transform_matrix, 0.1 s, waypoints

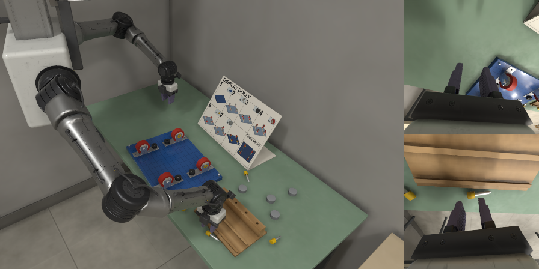R 444 -522 65, 0 -1 -100, 50 -87 1, 29. L 509 210 149, 0 0 -100, 46 -89 0, 36. Base. Camera 114 -1117 1052, 32 70 -63, 93 -37 6
right matrix: 0.866 0.500 0.003 0.444 0.500 -0.866 -0.014 -0.522 -0.004 0.014 -1.000 0.065; gripper: 0.029
left matrix: 0.888 0.460 -0.001 0.509 0.460 -0.888 0.000 0.210 -0.001 0.000 -1.000 0.149; gripper: 0.036
base: 0.000 0.000 0.000

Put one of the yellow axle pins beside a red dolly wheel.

right matrix: 0.872 0.489 0.005 0.444 0.489 -0.872 -0.008 -0.522 0.000 0.010 -1.000 0.035
left matrix: 0.887 0.462 -0.001 0.509 0.462 -0.887 0.000 0.210 0.000 0.000 -1.000 0.149
